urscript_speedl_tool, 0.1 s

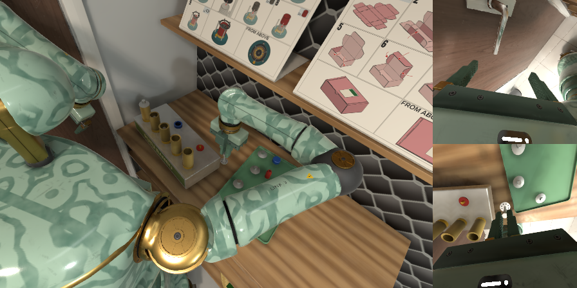R 74 582 457, 0 100 -1, 77 -1 -64, 10. L -420 489 502, -63 74 24, 60 65 -47, 110. Base. Camera 772, 6 76 64, 100 -8 0

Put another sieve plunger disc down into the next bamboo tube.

speedl(in_tool([-0.062, -0.205, -0.103, 0.00, 0.00, 0.00]), a=5) # right
rq_move(255) # right
speedl(in_tool([0.000, 0.000, 0.000, 0.00, 0.00, 0.00]), a=5) # left
rq_move(0) # left
set_base([0.000, 0.000, 0.00])
